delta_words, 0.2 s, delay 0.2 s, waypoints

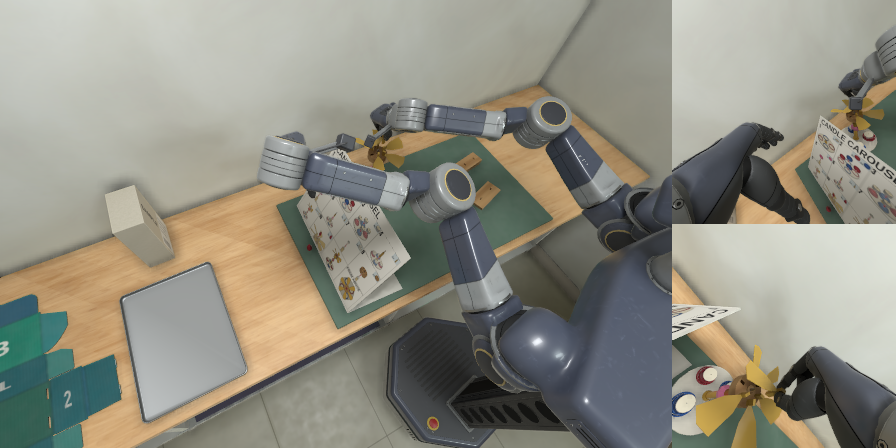R 172 711 734, 26 94 22, -53 -6 85, 0, tips 15 39 124, 16 54 126, 7 45 63, -10 43 56, -22 42 51. L -45 564 470, 17 97 15, 28 10 -96, 96, tips 15 12 123, 21 -106 124, 4 -106 125, -13 -107 122, -28 -104 102. Base. Camera 981, 3 86 51, 100 -4 0

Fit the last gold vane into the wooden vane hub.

R left 30 down 25 near 11 cw 5 open 1t501509497i502492497m500499501r501500500l500500500 L right 0 tipaway 0 B500500500
